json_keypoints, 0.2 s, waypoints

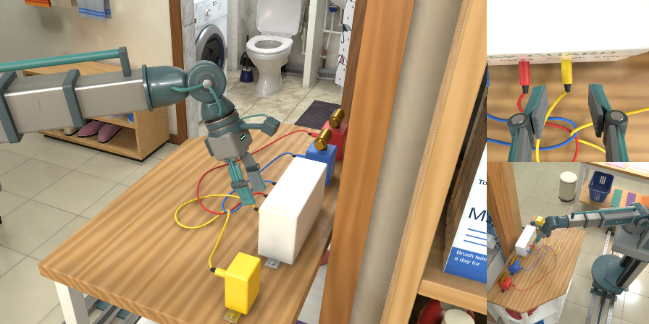R 677 354 86, 43 -1 -90, 0 -100 1, 40. Base. Camera 946 -308 575, -34 79 -51, 91 41 2
{"arm": {"points": [626.0, 354.9, 194.6, 677.2, 384.3, 85.9, 677.2, 324.0, 86.3]}, "base": [0.0, 0.0, 0.000]}

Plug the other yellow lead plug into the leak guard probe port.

{"arm": {"points": [580.8, 355.0, 233.6, 631.9, 404.3, 124.7, 631.9, 304.1, 125.4]}}
